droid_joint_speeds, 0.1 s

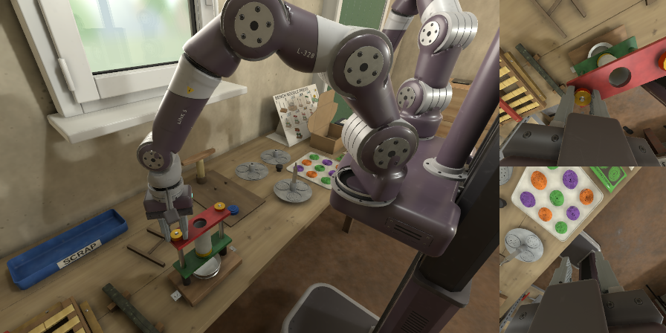R joints 36 1 30 131 0 19 1, 248 -326 273, 0 0 -100, -60 -80 0, 42. L joints 43 31 29 87 0 33 -81, 361 470 217, 0 0 -100, -61 -79 0, 29. Torso joints 821. Base. Camera -40 661 666, 56 -63 -53, -74 -67 1

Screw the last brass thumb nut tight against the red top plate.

[0.00, 0.00, 0.00, 0.00, 0.00, 0.00, 0.00, 0.55, 0.00, 0.01, 0.00, -0.01, 0.00, 0.01, -0.01, 0.55, 0.000, 0.000, 0.000, 0.00]
